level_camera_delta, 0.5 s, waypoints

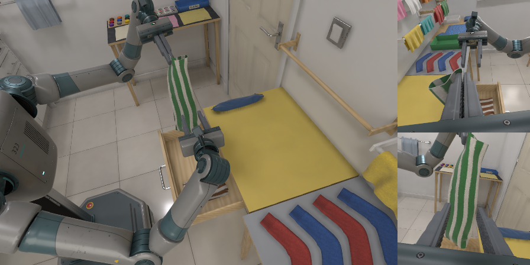R -78 557 528, -26 22 94, 96 0 27, 49. L -145 440 711, 41 41 -81, -89 0 -45, 3. Base. Camera 1641, -7 77 63, 100 9 0

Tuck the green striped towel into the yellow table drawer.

R502453498505497502504 L500500500500500500497 B500500500
